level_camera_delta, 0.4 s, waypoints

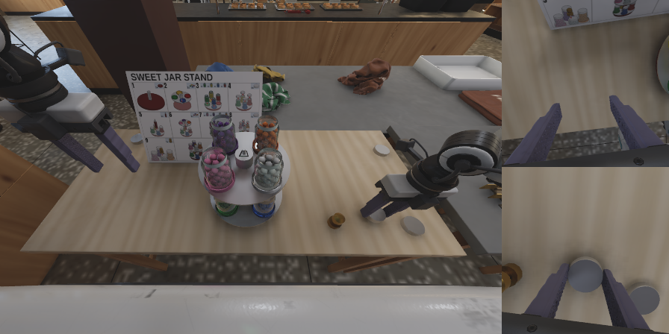R 365 468 190, 0 100 0, 100 0 0, 53. L -315 306 237, 0 100 0, 100 0 1, 76. Base. Head 0 53. Camera 495, 0 80 60, 100 0 0

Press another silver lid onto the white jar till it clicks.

R464381502500500500490 L500500500 B500500500
